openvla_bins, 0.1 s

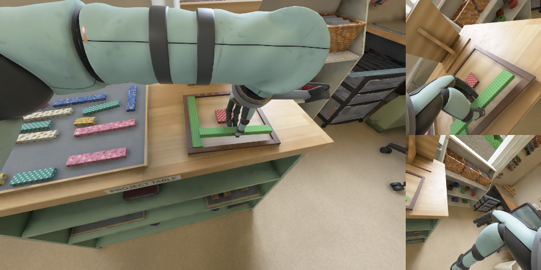R 333 7 135, -10 65 76, 56 -59 58, 81, tips 13 -10 103, 18 89 104, 3 90 105. L 77 -17 356, -5 78 63, 15 63 -76, 20, tips 12 -23 105, 17 -55 105, 3 -56 105. Base. Camera 1093, 0 -64 -77

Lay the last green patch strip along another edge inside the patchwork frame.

128 128 128 128 128 128 255 128 128 128 128 128 128 128 128 128 130 128 129 128 128 128 17 128 128 128 128 128 128 128 128 128 128 128 128
